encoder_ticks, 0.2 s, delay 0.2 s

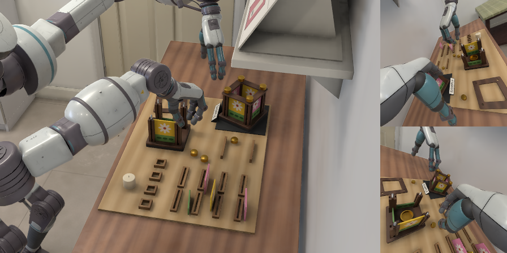R joints 138 18 -84 92 93 -60 16, 730 215 154, 0 5 -100, 47 88 5, 16, tips 21 40 153, 34 76 155, 9 76 155. L joints 24 102 25 98 125 -69 -33, 652 513 166, 0 -2 -100, -72 70 -1, 119, tips 21 14 152, 30 -130 154, 6 -130 154. Torso joints 282. Base. Camera 1351 -858 1114, -39 68 -62, 87 49 0
3621,2247,1094,3092,3108,1360,2231,16,21,40,153,34,76,155,9,76,155,2322,3214,2329,3158,3465,1267,1671,119,21,14,152,30,-130,154,6,-130,154,282,0,0,2048

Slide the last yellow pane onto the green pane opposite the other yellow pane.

3630,2286,1041,3079,3001,1359,2400,16,21,40,153,34,76,155,9,76,155,2322,3214,2329,3158,3465,1267,1671,119,21,14,152,30,-130,154,6,-130,154,283,0,0,2048
